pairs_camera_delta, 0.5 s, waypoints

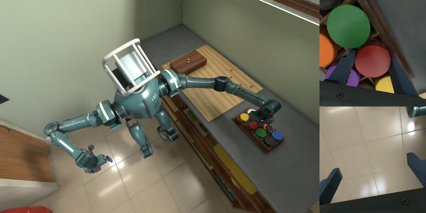R -356 368 889, 8 51 86, 86 -47 20, 110. L 586 113 902, 11 52 85, -96 -17 22, 56. Base. Camera 947, -10 -51 -86

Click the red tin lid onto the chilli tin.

R: position x=+1 y=+0 z=+0 rotation rx=+0.0 ry=-0.1 rz=+0.0 | L: position x=+1 y=-1 z=+1 rotation rx=+0.1 ry=-0.5 rz=+0.3 grip=+10 | base forward=+0 left=+0 turn_left=+0.0
